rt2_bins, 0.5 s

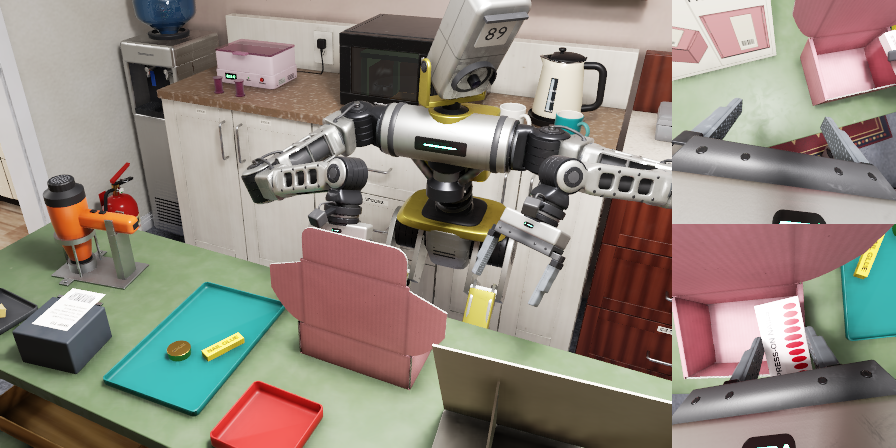R 510 -77 111, 38 4 -92, 10 -99 0, 57. L 442 221 156, 51 -25 -82, -45 -89 0, 110. Base. Camera 1337 323 770, -78 -37 -50, -42 91 -2

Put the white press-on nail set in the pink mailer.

0 136 211 126 128 127 106 147 128 128 128 128 128 128 0 128 128 128
